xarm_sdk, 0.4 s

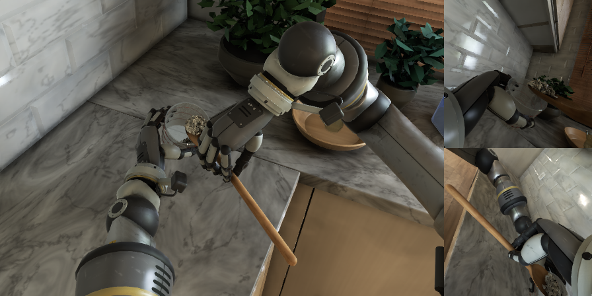R 606 -125 246, 10 3 -99, 54 84 8, 5, tips 14 26 104, 17 44 106, 2 43 105, -12 56 103, -24 62 92. L 729 -217 212, -26 -93 -27, -80 36 -48, 69, tips 13 1 104, 18 -81 105, 3 -80 105, -11 -77 102, -23 -77 91. Camera 478 251 657, 26 -69 -67, -92 -40 5
right.set_servo_cartesian([605.9, -125.1, 245.9, 175.4, 3.6, 147.0])
right.set_gripper_position(51)
right.move_thumb(13.7, 26.1, 104.4)
right.move_index(16.8, 43.9, 106.0)
right.move_middle(2.1, 43.1, 105.0)
right.move_ring(-11.8, 56.4, 103.2)
right.move_little(-23.5, 62.4, 92.4)
left.set_servo_cartesian([729.3, -216.6, 211.6, -118.9, -56.6, -171.0])
left.set_gripper_position(727)
left.move_thumb(12.6, 1.2, 104.4)
left.move_index(17.5, -80.8, 105.3)
left.move_middle(3.1, -79.9, 105.2)
left.move_ring(-10.8, -77.2, 101.9)
left.move_little(-23.4, -77.5, 90.9)

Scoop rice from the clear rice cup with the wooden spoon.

right.set_servo_cartesian([599.9, -156.0, 235.4, 175.5, 4.0, 141.4])
right.set_gripper_position(0)
right.move_thumb(16.3, 55.2, 91.4)
right.move_index(15.5, 24.9, 96.2)
right.move_middle(4.0, 33.7, 99.7)
right.move_ring(-11.5, 55.8, 103.2)
right.move_little(-23.4, 62.2, 92.3)
left.set_servo_cartesian([748.0, -248.0, 179.3, -134.1, -64.4, -150.4])
left.set_gripper_position(567)
left.move_thumb(12.6, -12.7, 105.4)
left.move_index(17.5, -70.9, 106.2)
left.move_middle(3.1, -77.8, 105.2)
left.move_ring(-10.7, -74.3, 102.0)
left.move_little(-23.4, -77.6, 91.0)
